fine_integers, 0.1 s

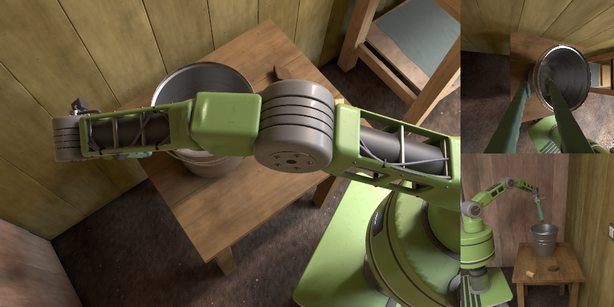R 774 156 1051, 5 -44 -90, -26 -87 41, 45. Camera 336 409 1997, 24 -31 -92, -86 -51 -5
77376,15649,105073,26735,-3421,1523,4491

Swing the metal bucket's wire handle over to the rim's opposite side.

77311,15459,104572,26737,-3417,1532,4491
